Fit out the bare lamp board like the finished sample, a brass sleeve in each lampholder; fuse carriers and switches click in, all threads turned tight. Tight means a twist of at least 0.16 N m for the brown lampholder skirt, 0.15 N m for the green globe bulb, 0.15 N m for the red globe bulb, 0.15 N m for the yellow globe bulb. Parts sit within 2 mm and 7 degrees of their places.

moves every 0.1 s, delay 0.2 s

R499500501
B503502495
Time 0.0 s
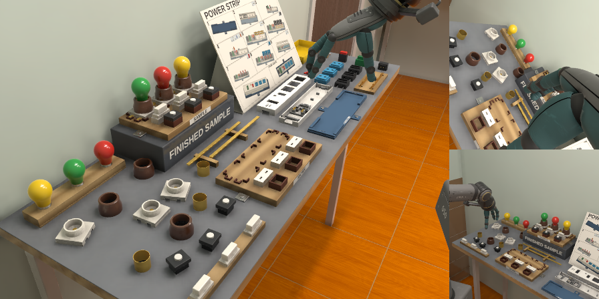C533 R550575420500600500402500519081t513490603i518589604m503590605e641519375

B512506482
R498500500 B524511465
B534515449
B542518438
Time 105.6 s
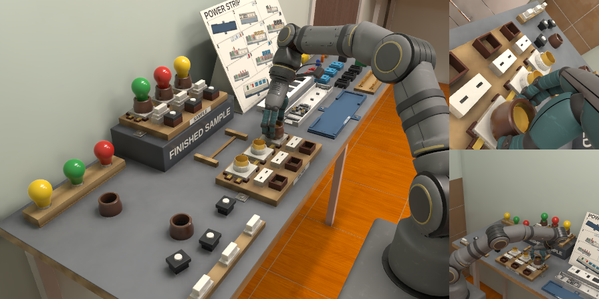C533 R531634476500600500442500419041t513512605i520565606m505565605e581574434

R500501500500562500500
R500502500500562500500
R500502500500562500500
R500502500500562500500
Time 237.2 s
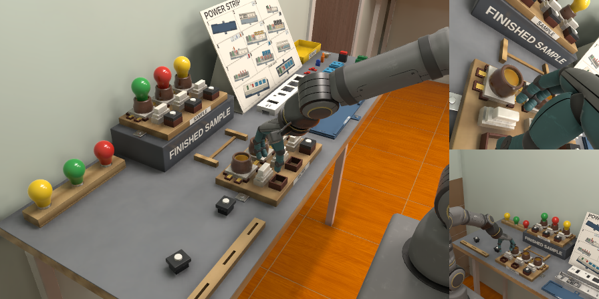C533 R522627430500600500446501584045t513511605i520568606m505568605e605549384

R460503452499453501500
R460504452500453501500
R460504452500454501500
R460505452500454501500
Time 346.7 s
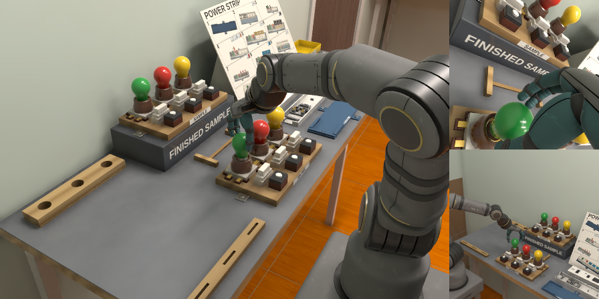C533 R509621442499600500451500587053t513506605i520572606m505572606e554554350

R500502502501431501500
R500500501501431501500
R500499501501431502500
R500499501500431501500
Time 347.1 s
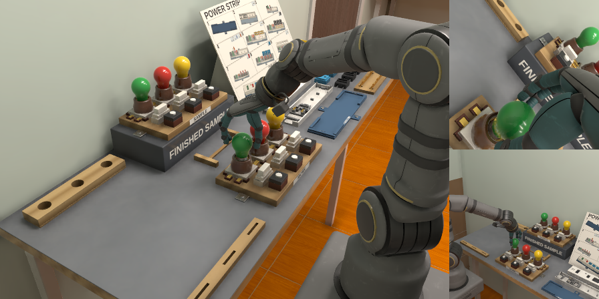C533 R509622442501600499405501530053t513506605i520572606m505572606e565549368

R500500501500431501500
R501500501500431500500e489515558
R501500501500433500500t500502500i500499500m500497500
R501500501499443500500t500504500i500497500m500495500
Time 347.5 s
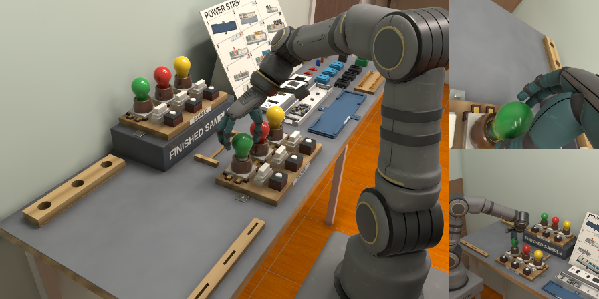C533 R509622442500600500410500456053t513506605i520572606m505572606e562550387

R500500501499456500500m500495500
R500500500499473500500t500504500i500496500m500495500
Rt500504500i500496500m500494500
Rt500504500i500496500m500494500
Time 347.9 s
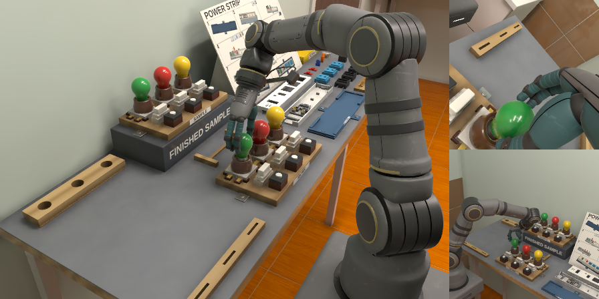C533 R509622442500600500452500412047t513510605i520570606m505567606e559555401

Rt500499500i500495500m500499500
Ri500495500
Ri500494499
R500500501t500503500i500498500m500497499
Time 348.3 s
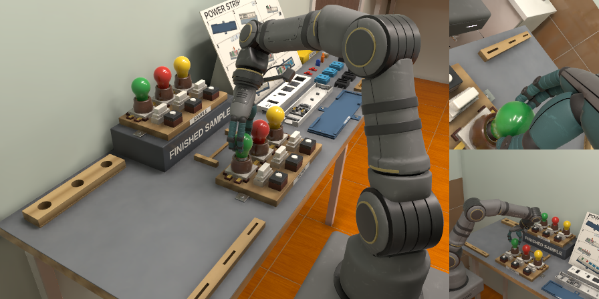C533 R510622442500600500459500409042t513510605i520565606m505564606e558556404

Rt500511499i500497499m500494498
Rt501517498i499494499m500492498
Rt501518497i499492499m500492498
Rt500511498i499495499m500494498
hold
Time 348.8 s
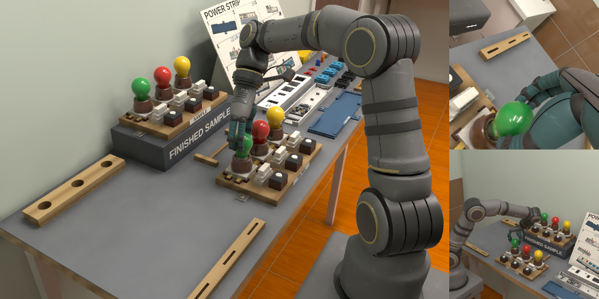C533 R510622442500600500459500409039t513512605i520563605m505563605e558557404

R499500500
hold
hold
R499501500500519500500
R500501501500539500500
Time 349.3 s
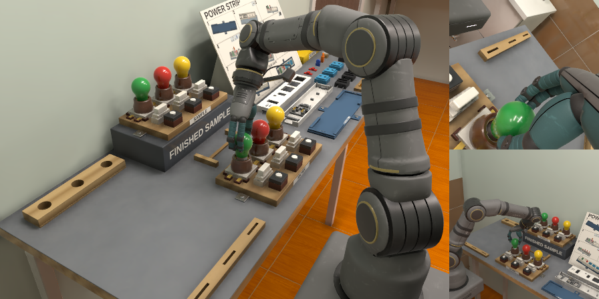C533 R510622442500600500459500409039t513512604i520563605m505563605e558557404

R500502501500555500500
R500502501500561500500
R500502501500563500500t501512499m500494499
R500501501500564500500t501514498i500494499m500493499
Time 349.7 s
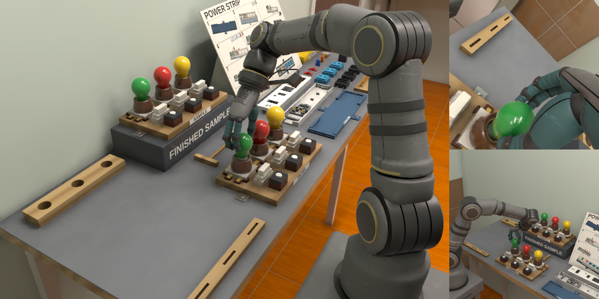C533 R509622442500600500433500426039t513512604i520563605m505563605e560554398

R500501501500564500500t501516498i500493499m500492499
R500501501500564500500t502516498i499493499m500492498
R500502501500564500500m500491498
R500502501500563500500
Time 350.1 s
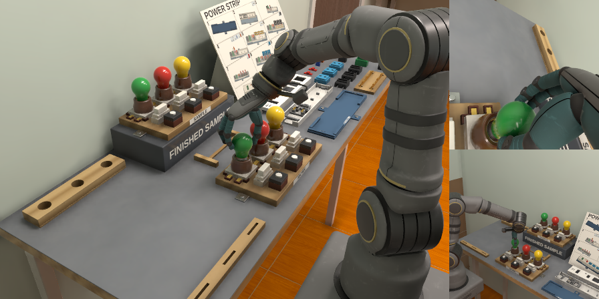C533 R509623442500600500401500487038t512512604i520563605m505563605e563549381

R500502500500562500500e494506451
R500501500501561500500
R500501500501561500500
R499501500501561500500e450521453
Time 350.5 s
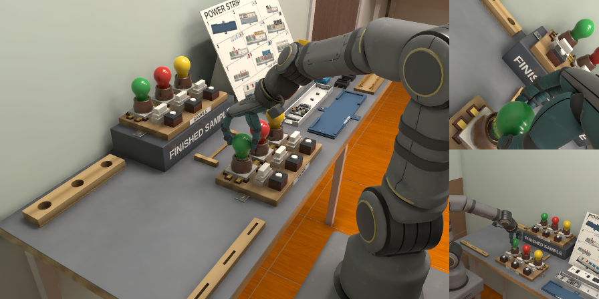C533 R509623442500600499416501554038t513512604i520563605m505563605e565549365

R499501501500562500500
R500502501500563499500e424542461
R500503501500564499500
R501503501500564499500
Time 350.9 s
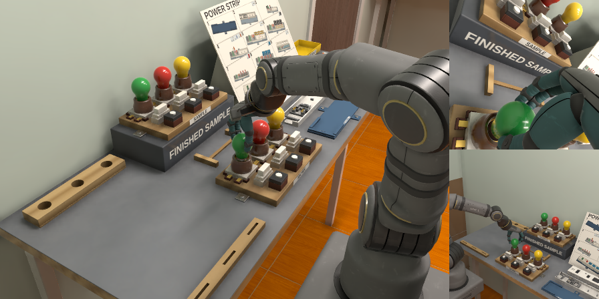C533 R509622442499600500468500595038t513512605i520563605m505563605e552555350

R501503501500564499500
R500502501499564500500e439547517
R500502500499564500500
R500502500499562500500
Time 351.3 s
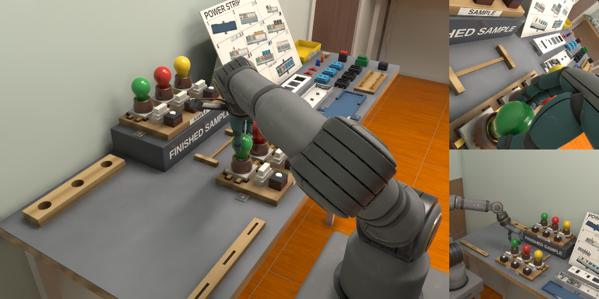C533 R509623443499600500528500596038t513512605i520563605m505563605e529570343

R500502500499555500500
R500502500500546500500t502512498i499494499m500493498
R499502500500533500500t501504500i500498500m500498500
R499501500500521500500t500499500i500501500m500501500
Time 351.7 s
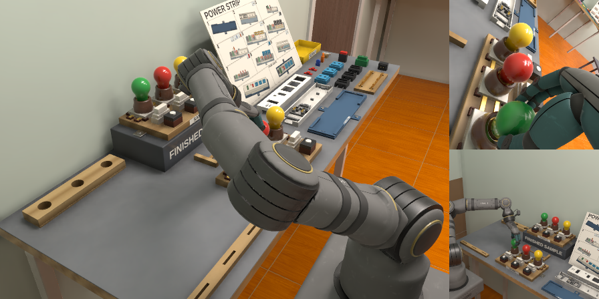C533 R510623443500600500587500549038t513512605i520563605m505563605e513582353

R499501500499511500500t499499500i500501500m500501500
R499500500499503501500t500498500i500501500m500501500
R499499500499494501500t500497500i500502500m500502500
R499498501500483501500t500495500i500506500m500506500
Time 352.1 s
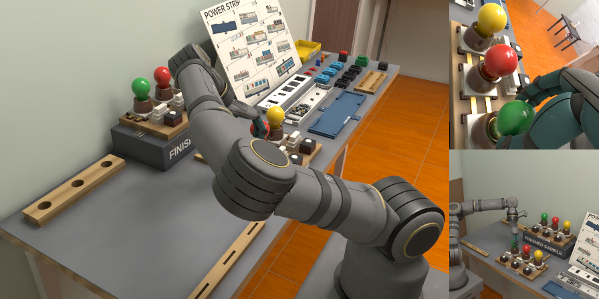C533 R510623443501600500598499520042t513511605i520565605m505565606e509586361

R500498501500465500500i499508500m500508500
R500498501500449500500i500506500m500505500
R500498500500438500500t500499500i500502500e537473456
R500499500501434500500m500499500
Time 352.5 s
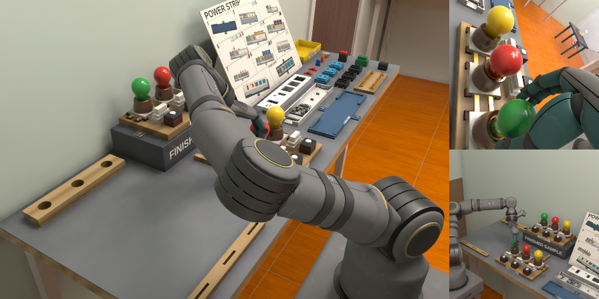C533 R509623443500600500594500534051t513507605i520571605m505571606e511584357

R500499501501432500500i500499500
R500499501501432500500
R501499501501432500500t500501500
R500500500501432500500
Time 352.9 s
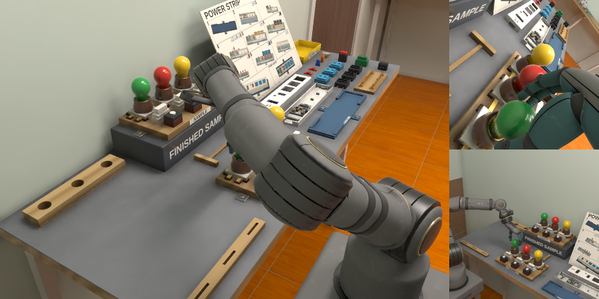C533 R509622443500600499550501586054t513506605i520573605m505572606e524574345

R500501500501432500500e582452536
R500503501500432500500
R501504501500432499500
R501505502500432499500
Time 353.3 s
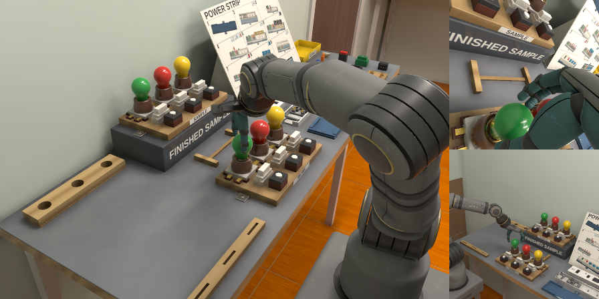C533 R509621442499600500486500599053t513506605i520572605m505572606e550556348

R501504502501432499500
R500502502501431501500
R500500502501431501500
R500499501500431502500
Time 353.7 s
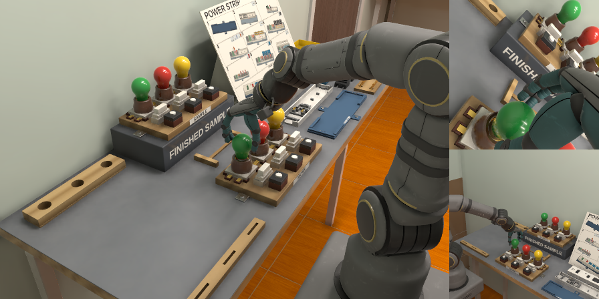C533 R509623442501600499417501556053t513507605i520572605m505572606e566549365

R500499501500431501500
R500499501500431501500
R500500501500431501500e486516556
R500500501500433500500t500503500i500497500m500497500
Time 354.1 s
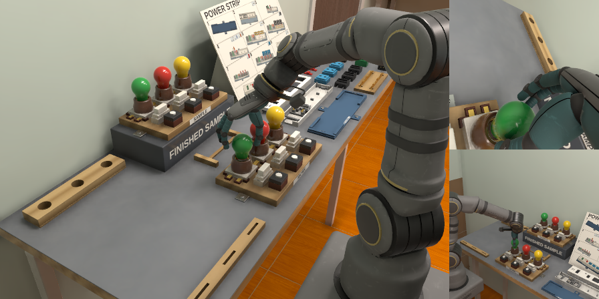C533 R509623442500600500401500483053t513507605i520572605m505572606e563549382

R501500501500443500500t500505500i500495500m500495500
R501500501500456500500m500495500
R501500500499473500500t500504500i500495500m500494500
R500500500t500504500i500495500m500494500
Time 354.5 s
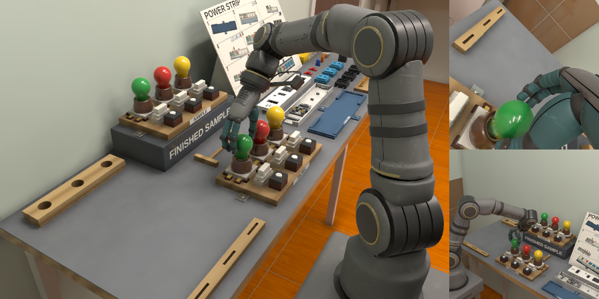C533 R509623442500600500439500421048t513509605i520570605m505569606e558554399

Rt500504500i500495500m500494500
Rt499500500i500499500m500499499
Rt500506499i500498499m500497498
Rt500513498i499495499m500494498
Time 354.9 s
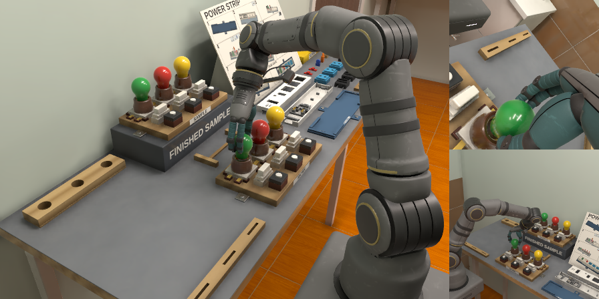C533 R509623442500600500459499409040t513512605i520565606m505564606e557557403

Rt500517497i499492499m500492498
Rm500492498
Rt500517497i499491499m500490498
hold
R500500500500510500500m500491498
R500501500500529500500
R500501500500548500500
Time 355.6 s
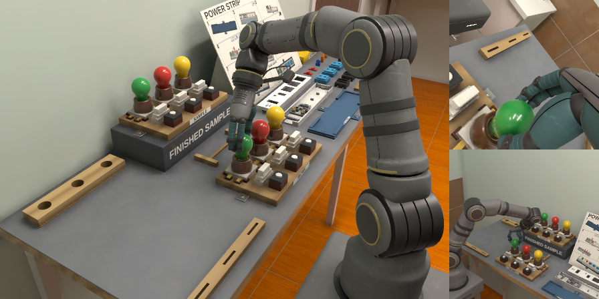C533 R509623442500600500458500409038t513513604i520564605m505563605e557557403

R500501500500559500500
R500502501500563500500
R500502501500564500500
R500502501500564500500t503517497
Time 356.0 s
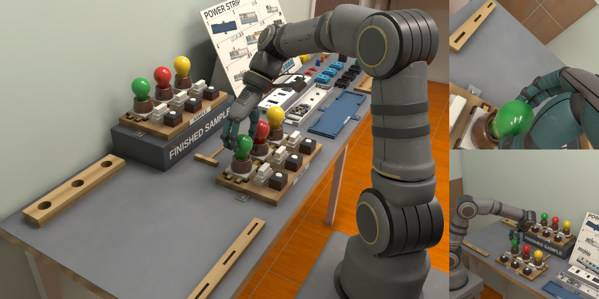C533 R509623442500600500420500440038t512513604i520563605m505563605e560553396

R500501501500564500500
R500502500500564500500
R500502500500563500500
R500501500500562500500
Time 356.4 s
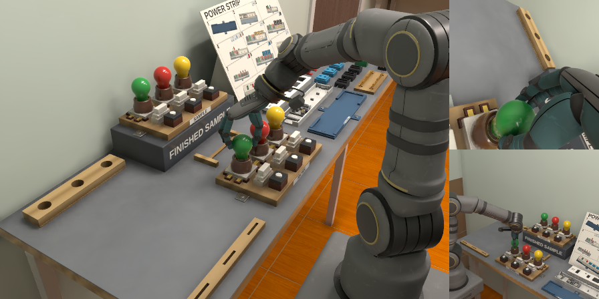C533 R509623443500600500400500506038t512513604i520563605m505563605e564549379

R500501500500560500500e491506455
R500501500501559500500
R499501500501559500500
R499501500501560500500e446522456
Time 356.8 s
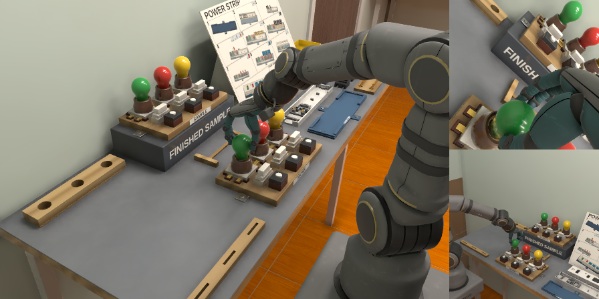C533 R509623443500600499426501568038t512513604i520563605m505564605e565549364

R499501501500561500500t504517497
R500502501500563499500e423541465
R500503501499564499500
R500503501499565499500
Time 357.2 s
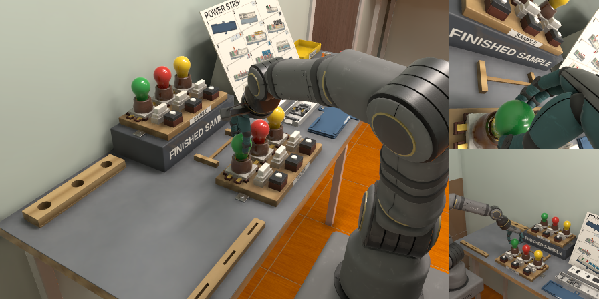C533 R509623442499600500483500599038t513513604i520563605m505563605e552555350

R500503501499565499500
R500502501500565499500
R500502500500564499500
R500502500500560500500
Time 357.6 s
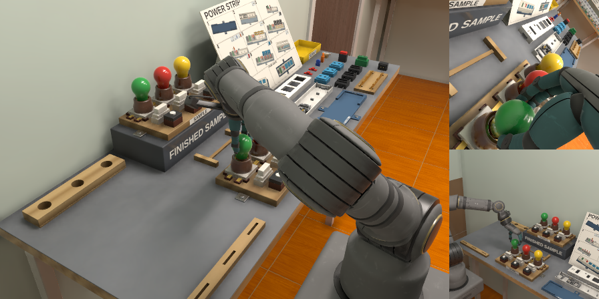C533 R510623443499600500552500585038t514513604i520564605m505563605e528570345

R499502500499552500500
R499501501499540500500t501509499i500496499m500496499
R499501501499527500500t499500500i500500501m500500501
R499501501500516501500t500499500i500501500m500501500
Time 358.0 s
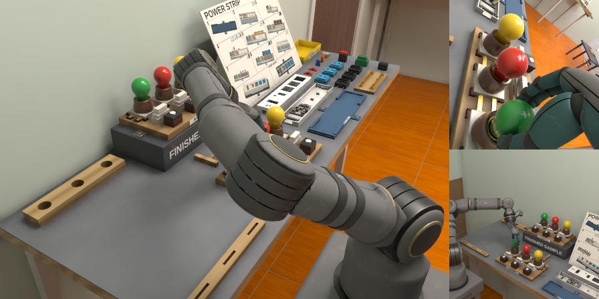C533 R510624443500600501590500543038t514513604i520564605m505563605e514580355

Rt501499500i500502500m500502500
R500499500500498501500t501498500i500502500
R500498500500489500500t501497500i500503500m500502500
R500498501500474500500t500494500i500506500m500507500
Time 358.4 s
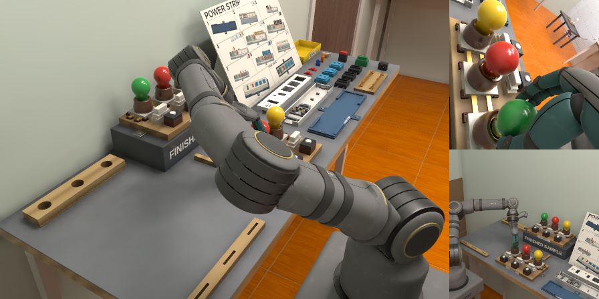C533 R510624443500600500598500519042t513511604i520565606m505566606e510583361

R500498501500457500500t500496500m500506500e521485466
R500498501500443500500
R500498500500435500500
R500498500500432500500t499500500
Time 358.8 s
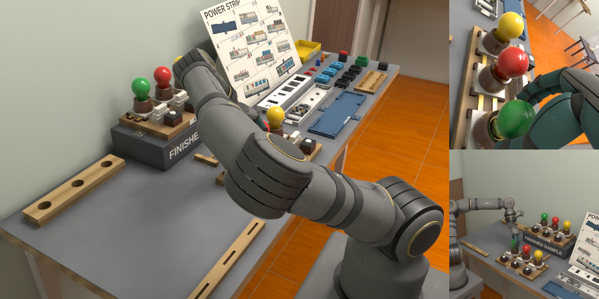C533 R509624443500600500592500540052t513507604i520571606m505571606e513581356

R500499500501432500500
R500499500501432500500
R500500500501432500500
R500500501501432500500e580455530
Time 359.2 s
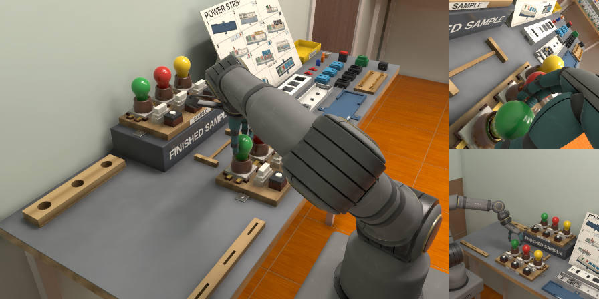C533 R509623443499600499541501591053t513506604i520572606m505572606e529569345

R500502501500432500500
R500503501500432499500
R501505501500432499500
R501504502501432499500
